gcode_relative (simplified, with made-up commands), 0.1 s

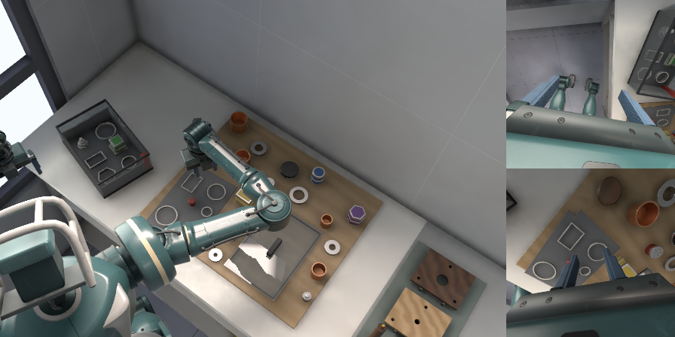R 262 -510 912, 1 -7 -100, -23 -97 7, 45. L 463 -41 1028, 0 0 -100, 0 -100 0, 110. Base. Camera -497 -93 2386, 40 -31 -86, -58 -81 3

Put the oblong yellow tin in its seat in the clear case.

T1 G91 G1 X-15.3 Y-8.2 Z-0.7 A0.5 B0.5 C3.8 S44.8
